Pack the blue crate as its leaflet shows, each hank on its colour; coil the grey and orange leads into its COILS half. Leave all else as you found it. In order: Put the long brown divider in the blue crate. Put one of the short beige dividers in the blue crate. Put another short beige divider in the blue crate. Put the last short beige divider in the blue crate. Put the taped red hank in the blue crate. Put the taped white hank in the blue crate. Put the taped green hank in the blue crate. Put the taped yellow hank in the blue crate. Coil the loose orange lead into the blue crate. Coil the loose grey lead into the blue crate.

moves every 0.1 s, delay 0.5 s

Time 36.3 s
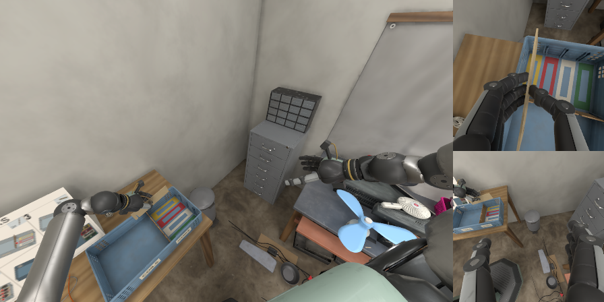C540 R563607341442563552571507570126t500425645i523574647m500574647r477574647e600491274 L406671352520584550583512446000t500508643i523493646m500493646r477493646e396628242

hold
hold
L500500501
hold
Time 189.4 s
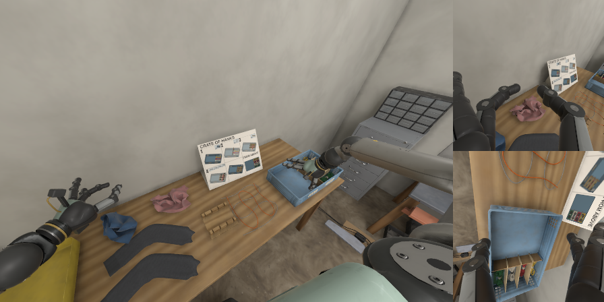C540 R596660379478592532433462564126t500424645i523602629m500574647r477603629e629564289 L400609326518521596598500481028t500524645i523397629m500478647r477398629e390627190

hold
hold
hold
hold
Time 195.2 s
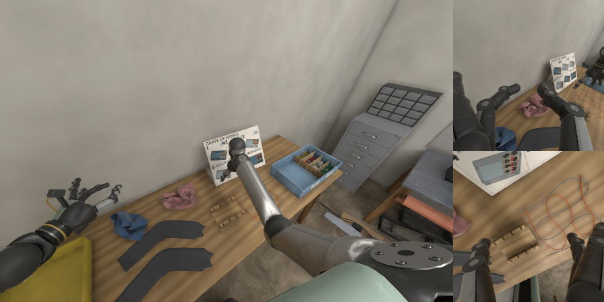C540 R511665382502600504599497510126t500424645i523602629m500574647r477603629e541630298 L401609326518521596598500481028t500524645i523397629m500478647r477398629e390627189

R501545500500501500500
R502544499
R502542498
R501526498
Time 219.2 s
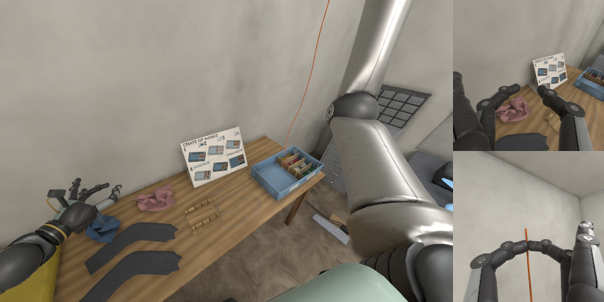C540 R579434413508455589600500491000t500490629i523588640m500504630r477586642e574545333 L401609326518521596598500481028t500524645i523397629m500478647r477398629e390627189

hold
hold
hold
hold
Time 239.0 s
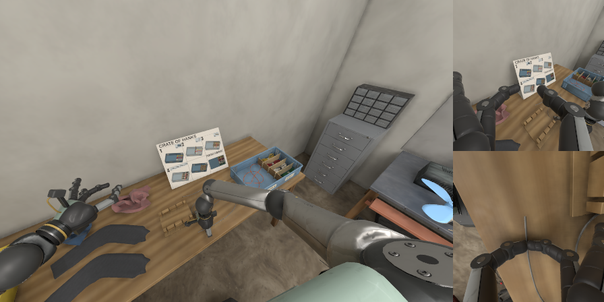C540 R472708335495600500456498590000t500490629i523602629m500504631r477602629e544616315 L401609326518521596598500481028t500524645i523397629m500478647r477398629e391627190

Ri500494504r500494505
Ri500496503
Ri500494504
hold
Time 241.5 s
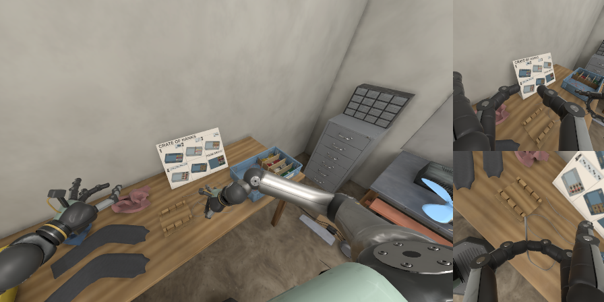C540 R475662341447581526515478596000t500490629i523588641m500504631r477591639e587613308 L400609326518521596598500481028t500524645i523397629m500478647r477398629e390627190

R503499499
hold
hold
R501496500501501502500
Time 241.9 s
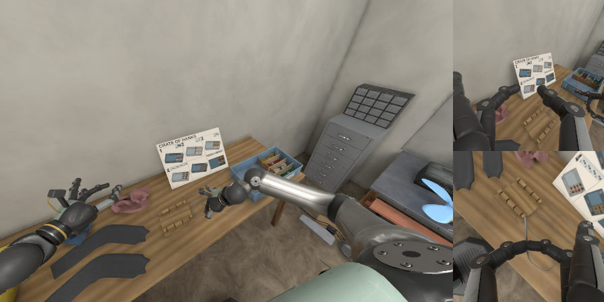C540 R476662340447580526515478597000t500490629i523588641m500504631r477591639e588613307 L401609326518521596598500481028t500524645i523397629m500478647r477398629e390627189

R504478504505506514500
R507459508508512526500
R510448511510515532500
R511446513511516534500
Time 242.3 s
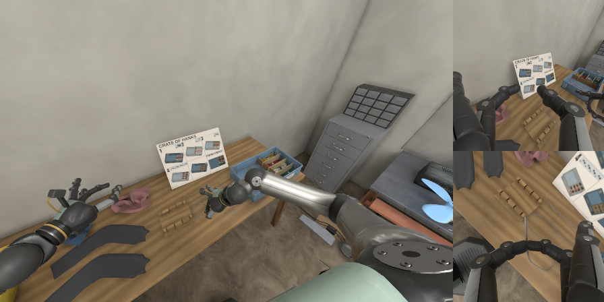C540 R476662340447580526515478597000t500490629i523588641m500504631r477591639e589613307 L401609326518521596598500481028t500524645i523397629m500478647r477398629e390627189

R512445515512516536500
R513441518513518540500e508520456
R514438521515519541500e491529461
R516437522515516535500e481530473
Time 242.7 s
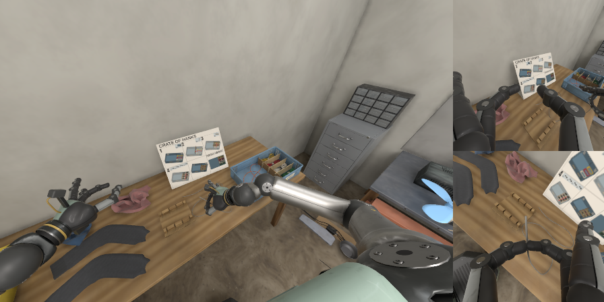C540 R477653342435567536528477593000t500490629i523588641m500504631r477591639e600613299 L401609326518521596598500481028t500524645i523397629m500478647r477398629e391627189

R516436522514513526500e479524487
R515435523512509518500e483512503
R515435523510506511500e490502515
R515434523507505507500e494495522
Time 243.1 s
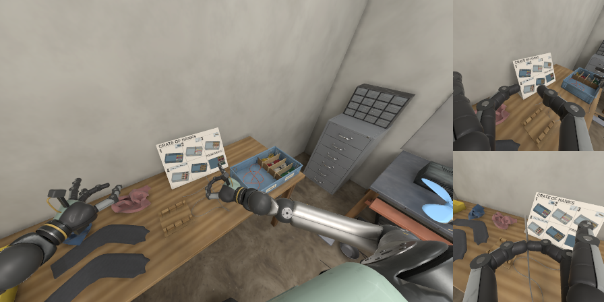C540 R481629350423521560559487580000t500490629i523588641m500504631r477591639e609616281 L400609326518521596598500481028t500524645i523397629m500478647r477398629e390627190

R515434522506505505500e495491526
R514434521505504504500e495488529
R514433520505504504500e494486531
R513435519505504504500e493484531
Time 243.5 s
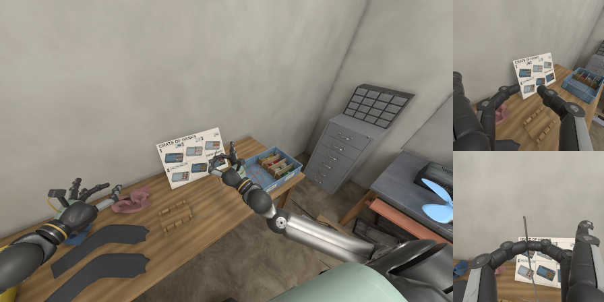C540 R487601360436479574576499566000t500490629i523588641m500504631r477591639e603625276 L400609326518521596598500481028t500524645i523397629m500478647r477398629e390627190

R513433519505504504500e492481533
R512435518504503503500
R512434516503503502500
R511435514502503501500
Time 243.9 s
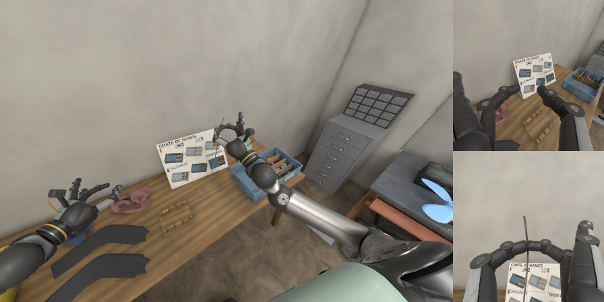C540 R494572371443467575580500560000t500490629i523588641m500504631r477591639e601621287 L400609326518521596598500481028t500524645i523397629m500478647r477398629e390627189

R510434513e493465533
R509434511501502501500e492461532
R508435509501502501500e488462530
R506435507501501501500e483461529
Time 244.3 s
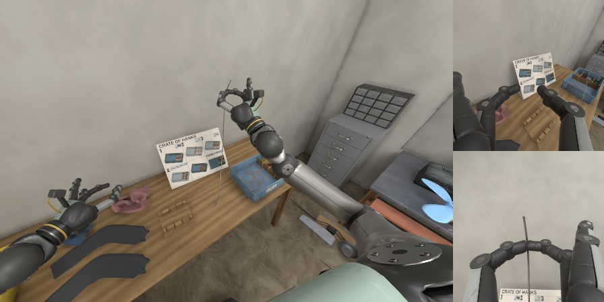C540 R499543380449459576583500556000t500490629i523588641m500504631r477591639e598613301 L400609326518521596598500481028t500524645i523397629m500478647r477398629e390627189

R504434504501501501500e482461527
R503434501
R502434499501500500500e465463525
R502433498e450467525
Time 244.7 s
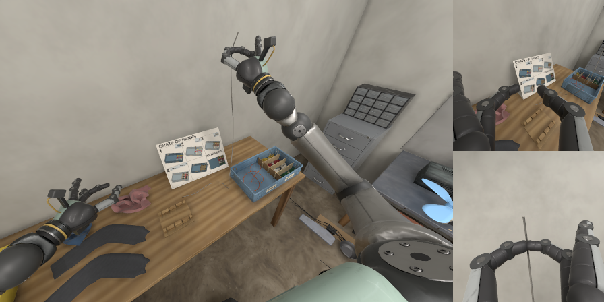C540 R503515386453456577585500552000t500490629i523588641m500504631r477591639e594598315 L401609326518521596598500481028t500524645i523397629m500478647r477398629e390627189

R501434499e448461521
R500435498e455455515
R501434497
R502435497
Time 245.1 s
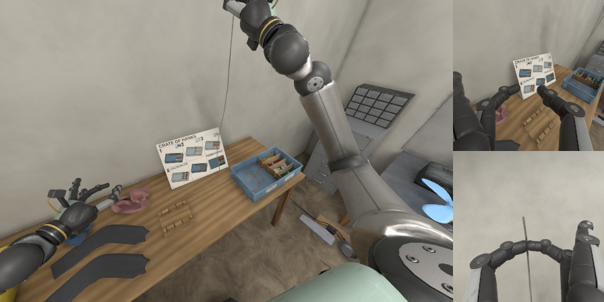C540 R505487389455455577586501551000t500490629i523588641m500504631r477591639e586581326 L401609326518521596598500481028t500524645i523397629m500478647r477398629e390627189

R506434499
R514434504e492439489
R521434509e497438483
R525436511e498438478
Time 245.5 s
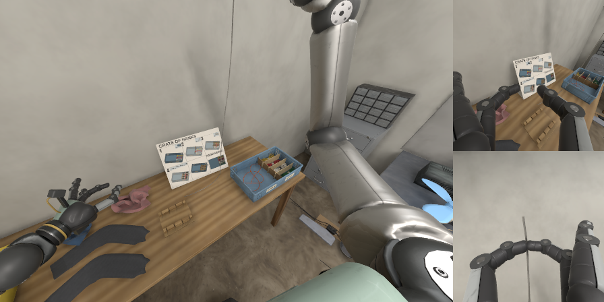C540 R505458390454454576586500551000t500490629i523588641m500504631r477591639e566563335 L401609326518521596598500481028t500524645i523397629m500478647r477398629e391627189

R525441511500502501500e495442474
R524466511500506501500e495468484
R522489511500509501500
R523499515500509501500
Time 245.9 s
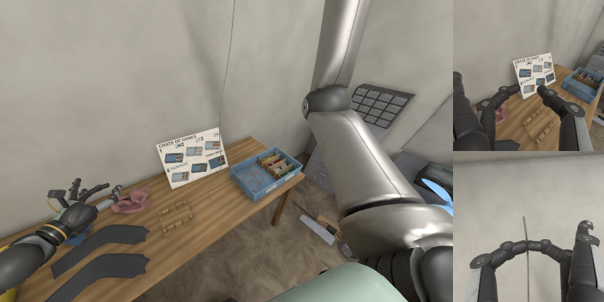C540 R507429390454455576586499551000t500490629i523588641m500504631r477591639e559537334 L401609326518521596598500481028t500524645i523397629m500478647r477398629e391627189

R524501515500506501500
R525500513500504501500
R524498510501504500500
R523497509501504500500
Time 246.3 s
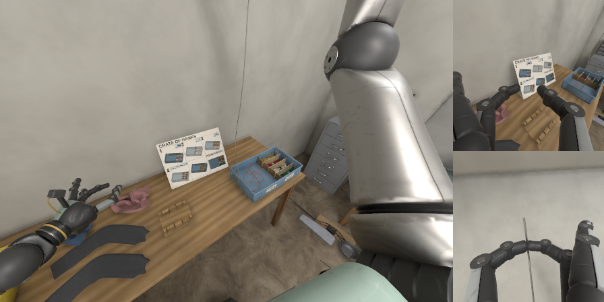C540 R516406395456455578587499549000t500490629i523588641m500504631r477591639e556514325 L401609326518521596598500481028t500524645i523397629m500478647r477398629e390627189

R522498509500504500500
R521499510500504500500
R522499512500504501500
R522499512500504501500
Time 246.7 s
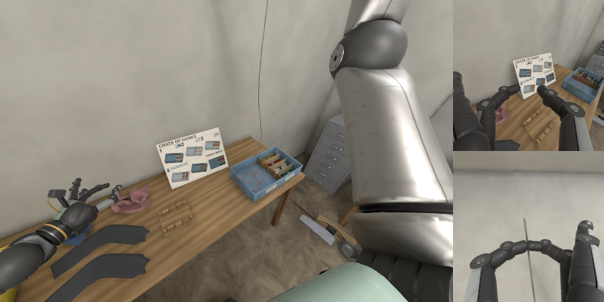C540 R526406402464455582592500540000t500490629i523588641m500504631r477591639e559514324 L401609326518521596598500481028t500524645i523397629m500478647r477398629e391627189

R521499510500504500500
R513499504
hold
hold
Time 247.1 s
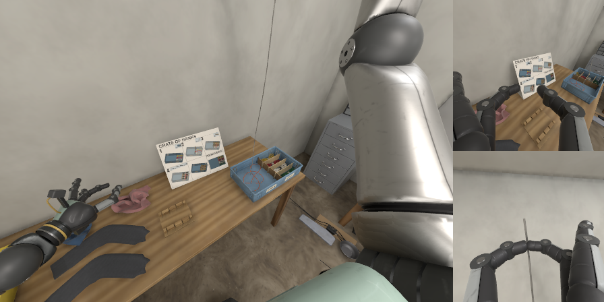C540 R535406407469454583594500535000t500489629i523588641m500504631r477591639e562512323 L401609326518521596598500481028t500524645i523397629m500478647r477398629e390627189

R499500498
hold
hold
hold
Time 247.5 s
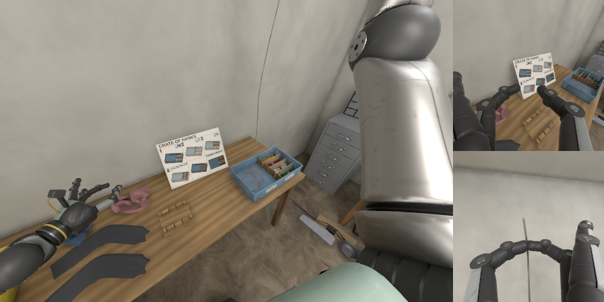C540 R543406411473454585595500530000t500489629i523588641m500504631r477591639e564510321 L401609326518521596598500481028t500524645i523397629m500478647r477398629e390627189

hold
hold
hold
hold
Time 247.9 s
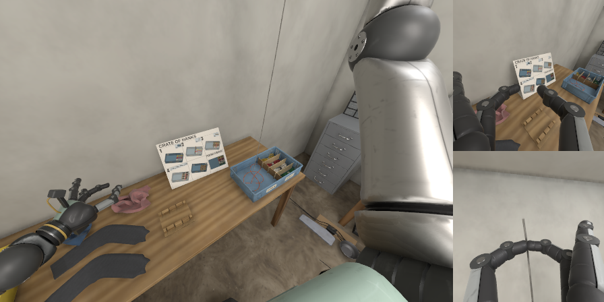C540 R543406411473454585595500530000t500489629i523588641m500504631r477591639e564510321 L401609326518521596598500481028t500524645i523397629m500478647r477398629e391627189

hold
hold
hold
hold
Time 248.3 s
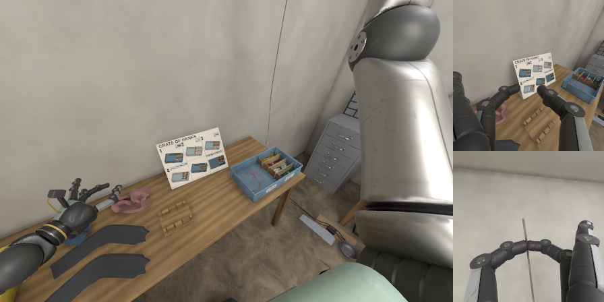C540 R543406411473454585595500530000t500489629i523588641m500504631r477591639e564510321 L401609326518521596598500481028t500524645i523397629m500478647r477398629e390627189

hold
hold
hold
hold
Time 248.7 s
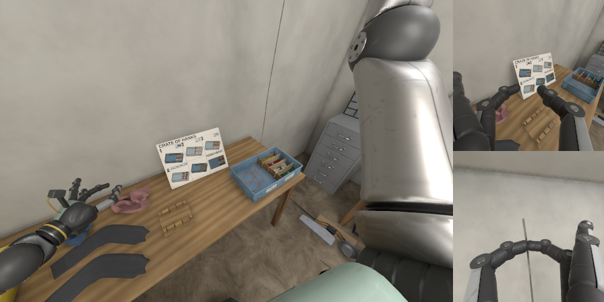C540 R543406411473454585595500530000t500489629i523588641m500504631r477591639e564510321 L401609326518521596598500481028t500524645i523397629m500478647r477398629e390627189

hold
hold
hold
hold
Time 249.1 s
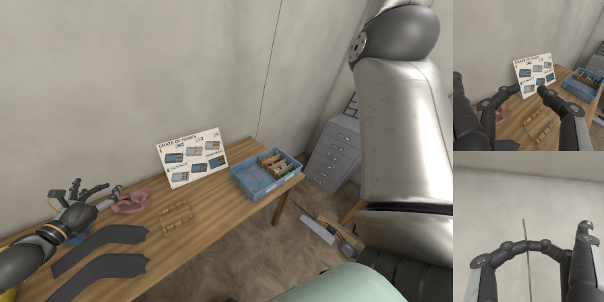C540 R543406411473454585595500530000t500489629i523588641m500504631r477591639e564510321 L401609326518521596598500481028t500524645i523397629m500478647r477398629e390627189

hold
hold
hold
hold
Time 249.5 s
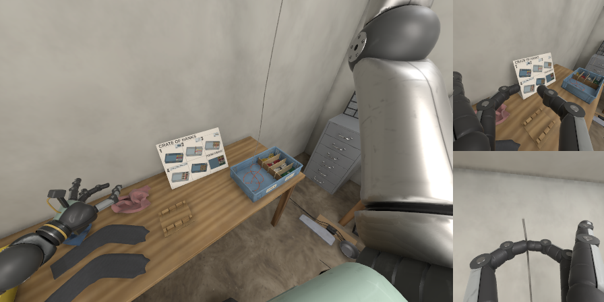C540 R543406411473454585595500530000t500489629i523588641m500504631r477591639e564510321 L401609326518521596598500481028t500524645i523397629m500478647r477398629e390627189

hold
hold
hold
hold
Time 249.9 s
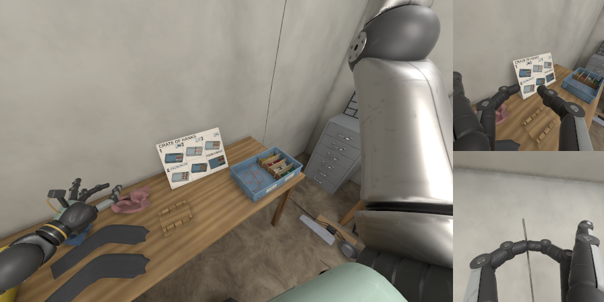C540 R543406411473454585595500530000t500489629i523588641m500504631r477591639e564510321 L401609326518521596598500481028t500524645i523397629m500478647r477398629e390627189

hold
hold
hold
hold
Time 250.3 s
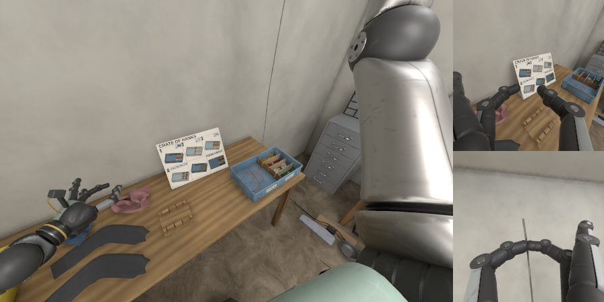C540 R543406411473454585595500530000t500489629i523588641m500504631r477591639e564510321 L401609326518521596598500481028t500524645i523397629m500478647r477398629e390627189

hold
hold
R500519496e508526514
R499541494e515551526
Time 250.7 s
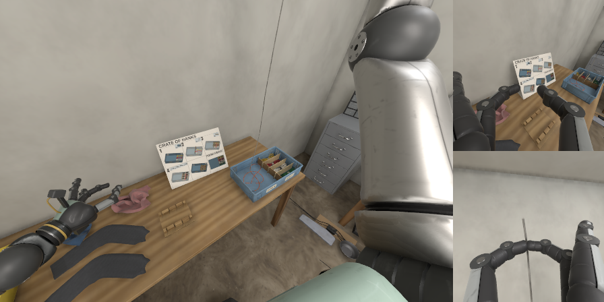C540 R543406411473454585595500530000t500489629i523588641m500504631r477591639e564510321 L401609326518521596598500481028t500524645i523397629m500478647r477398629e390627189

R495553495
R489553493
R485548496
R483543502e506542509
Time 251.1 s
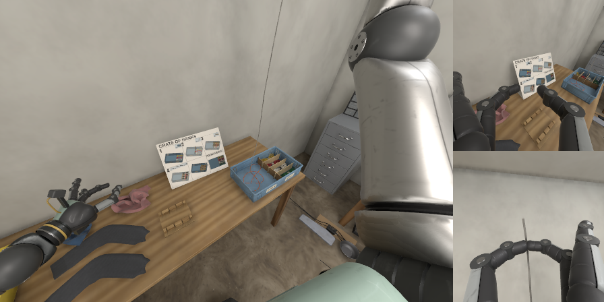C540 R543406411473454585595500530000t500489629i523588641m500504631r477591639e564510321 L401609326518521596598500481028t500524645i523397629m500478647r477398629e390627189

R489539510e508535505
R496539516500500499500
R506540517
R513539515
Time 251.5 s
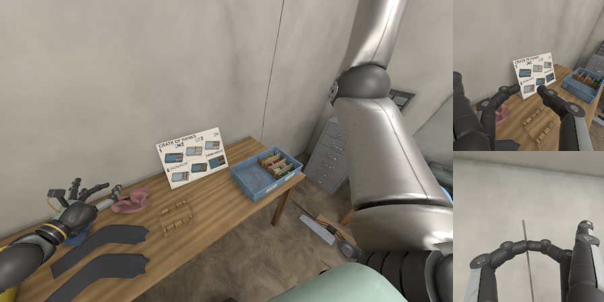C540 R540426409474454585595500530000t500489629i523588641m500504631r477591639e569534331 L400609326518521596598500481028t500524645i523397629m500478647r477398629e390627189

R518540511e518533495
R520539504e522532492
R520538496
R519538491
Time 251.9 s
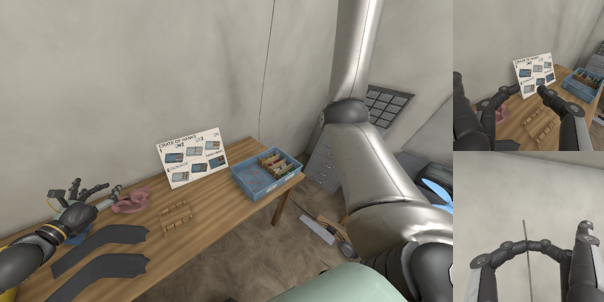C540 R536444414473455585595500530000t500489629i523588641m500504631r477591639e573551334 L401609326518521596598500481028t500524645i523397629m500478647r477398629e391627189

R514539486
R510538482e521535482
R504538480e520534480
R498538479e515533480
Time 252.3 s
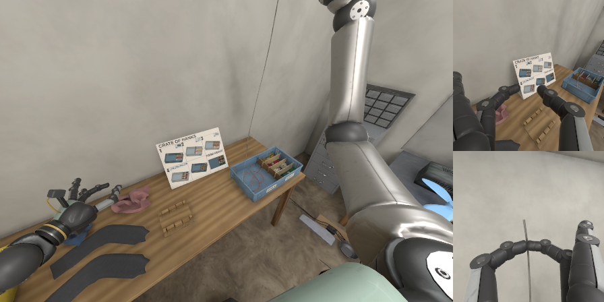C540 R543462419473455585595500530000t500489629i523588641m500504631r477591639e580565331 L401609326518521596598500481028t500524645i523397629m500478647r477398629e390627189

R491539480499500499500
R487538484
R482540489
R480539494499500500500e495528485
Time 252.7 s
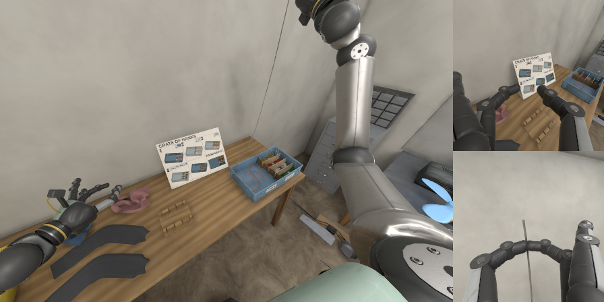C540 R549480414473455585595500530000t500489629i523588641m500504631r477591639e590581325 L401609326518521596598500481028t500524645i523397629m500478647r477398629e390627189

R480539501e492525487
R481539507e489524489
R485539512499500500500
R490540517
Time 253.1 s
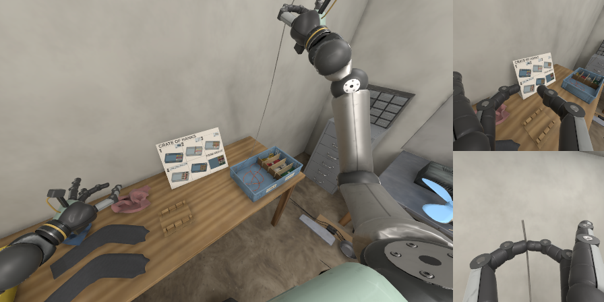C540 R546497406473456586595500530000t500489629i523588641m500504631r477591639e595595316 L400609326518521596598500481028t500524645i523397629m500478647r477398629e390627189

R496538518
R502539519499500499500
R509539517e503510488
R515538513499500500500e507509486
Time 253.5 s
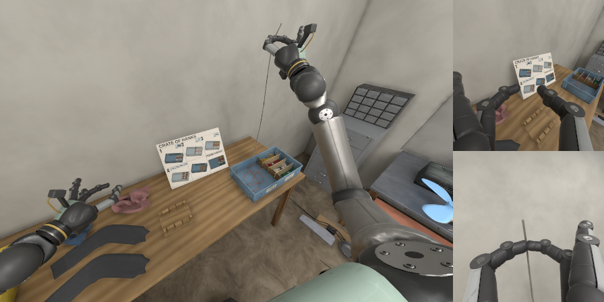C540 R538515406473457586595500530000t500489629i523588641m500504631r477591639e592607310 L400609326518521596598500481028t500524645i523397629m500478647r477398629e390627189

R518539508498500500500e509510483
R520538503498500499500e511509481
R520538497497500499500e513509477
R518538491497500499500e514509475
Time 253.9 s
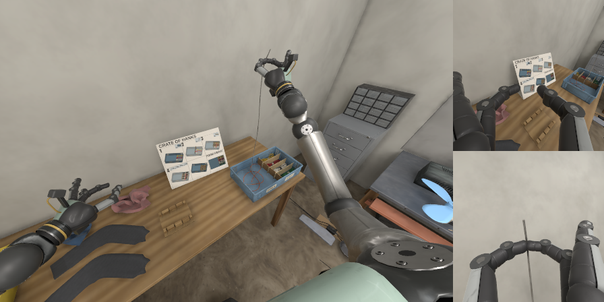C540 R536532414473458587595500530000t500489629i523588641m500503631r477591639e589615305 L401609326518521596598500481028t500524645i523397629m500478647r477398629e390627189

R514539485496500499500
R509538481496500499500
R502538480497500499500
R496540480497500499500
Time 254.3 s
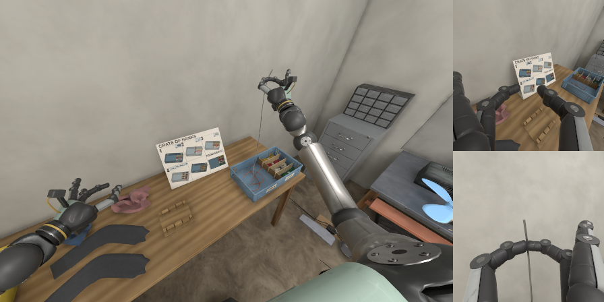C540 R543550419472461588595500530000t500490629i523588641m500503631r477591639e593619298 L401609326518521596598500481028t500524645i523397629m500478647r477398629e390627189

R490540482497500499500e498512476
R486539485497500499500e495511480
R482539490496500499500e490511486
R481538496496501499500
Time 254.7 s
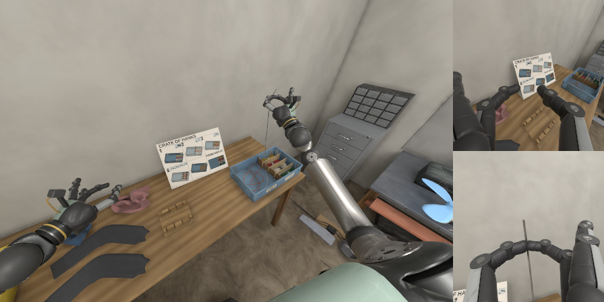C540 R549567413472466590595500530000t500490629i523588641m500503631r477591639e598623285 L400609326518521596598500481028t500524645i523397629m500478647r477398629e390627189

R481539503495500498500
R483539509493500497500
R487539514492500497500
R492539517492500498500
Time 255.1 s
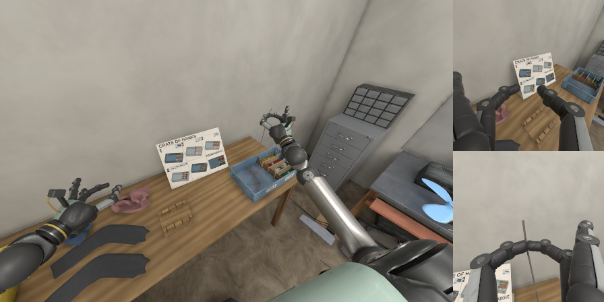C540 R546585406471471591595500530000t500490629i523588641m500503631r477591639e598629274 L400609326518521596598500481028t500524645i523397629m500478647r477398629e390627190

R498538519492501498500e493500512
R504537519492502497500
R505524512494502498500
R502510504
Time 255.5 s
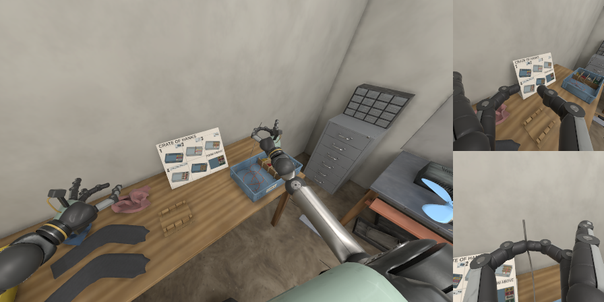C540 R538603407471479593595500530000t500490629i523588641m500503631r477591639e591633273 L400609326518521596598500481028t500524645i523397629m500478647r477398629e390627190

hold
hold
R501499498
hold
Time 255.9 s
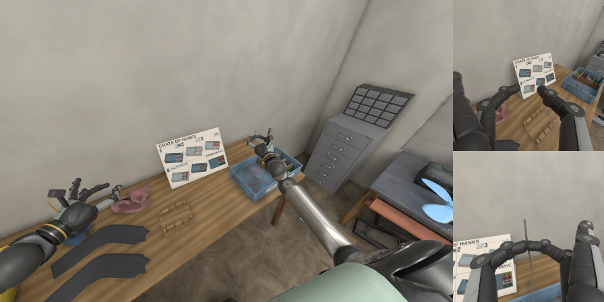C540 R536620415472491595596500529000t500490629i523588641m500503631r477591639e588633277 L401609326518521596598500481028t500524645i523397629m500478647r477398629e390627189

hold
R508515505497501499500
R516532510493502498500
R521539508492503498500
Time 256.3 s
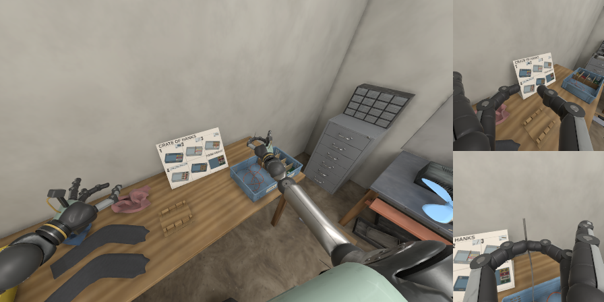C540 R536623417472494596596500528000t500490629i523588641m500503631r477591639e587633278 L401609326518521596598500481028t500524645i523397629m500478647r477398629e390627189

R523540502492504498500
R522540494490504498500e507498494
R520538488489503497500
R515537482488503497500
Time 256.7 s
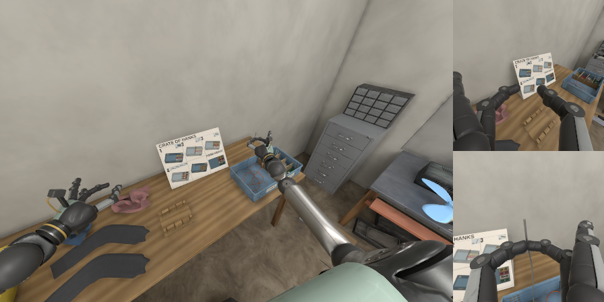C540 R538626418473496596596500527000t500490629i523588641m500503631r477591639e587633278 L401609326518521596598500481028t500524645i523397629m500478647r477398629e390627189

R509540477487503497500
R502539475486504497500
R494539475485504497500
R486539479481504495500e492504499
